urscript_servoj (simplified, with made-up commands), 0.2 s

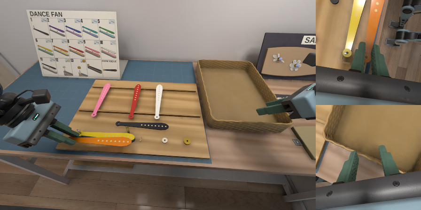R joints 6 115 20 125 -81 41 12, 489 -310 121, 42 29 -86, 56 -83 -1, 39. L joints 104 82 -73 131 -72 69 -45, 379 265 76, 1 -50 -87, -100 -1 -1, 13. Torso joints 335. Base. Camera 215 4 432, 65 4 -76, 6 -100 0
right: servoj([0.1126, 2.0112, 0.3516, 2.1868, -1.4178, 0.7141, 0.2107])
right: rq_move(163)
left: servoj([1.8181, 1.4312, -1.2784, 2.2797, -1.2571, 1.1966, -0.7829])
left: rq_move(225)
set_torso([0.335])
set_base([0.000, 0.000, 0.0000])

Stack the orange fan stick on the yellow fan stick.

right: servoj([0.1114, 2.0120, 0.3523, 2.1858, -1.4172, 0.7135, 0.2103])
left: servoj([1.8181, 1.4190, -1.2766, 2.2628, -1.2570, 1.2016, -0.7869])
left: rq_move(232)
